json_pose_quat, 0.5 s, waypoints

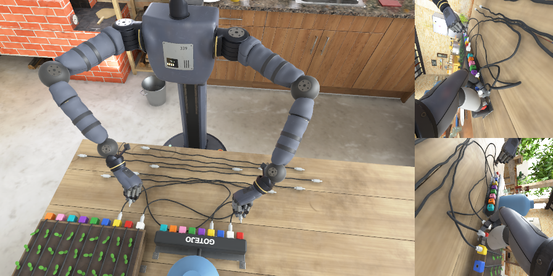R 616 -111 77, 53 -10 -84, 18 98 0, 3, tips 14 34 125, 16 59 125, 7 44 68, -10 41 61, -21 40 55. L 610 326 60, 54 4 -84, -10 99 -2, 2, tips 14 -36 125, 16 -61 126, 7 -44 67, -10 -42 60, -22 -40 54. Base. Camera 971 241 990, -61 -8 -79, -14 99 1
{"right": {"position": [0.616, -0.111, 0.077], "rotation": [0.282, 0.088, 0.955, -0.028], "gripper": 0.003, "thumb": [0.014, 0.034, 0.125], "index": [0.016, 0.059, 0.125], "middle": [0.007, 0.044, 0.068], "ring": [-0.010, 0.041, 0.061], "little": [-0.021, 0.040, 0.055]}, "left": {"position": [0.610, 0.326, 0.060], "rotation": [0.284, -0.050, 0.957, 0.007], "gripper": 0.002, "thumb": [0.014, -0.036, 0.125], "index": [0.016, -0.061, 0.126], "middle": [0.007, -0.044, 0.067], "ring": [-0.010, -0.042, 0.060], "little": [-0.022, -0.040, 0.054]}, "base": [0.000, 0.000, 0.000]}

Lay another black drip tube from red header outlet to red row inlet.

{"right": {"position": [0.658, -0.101, 0.047], "rotation": [0.282, 0.053, 0.958, -0.015], "gripper": 0.000, "thumb": [0.015, 0.039, 0.123], "index": [0.017, 0.054, 0.124], "middle": [0.006, 0.044, 0.067], "ring": [-0.010, 0.041, 0.060], "little": [-0.021, 0.040, 0.054]}, "left": {"position": [0.636, 0.326, 0.047], "rotation": [0.279, -0.020, 0.960, 0.001], "gripper": 0.000, "thumb": [0.014, -0.040, 0.123], "index": [0.016, -0.056, 0.124], "middle": [0.007, -0.044, 0.068], "little": [-0.021, -0.040, 0.054]}}
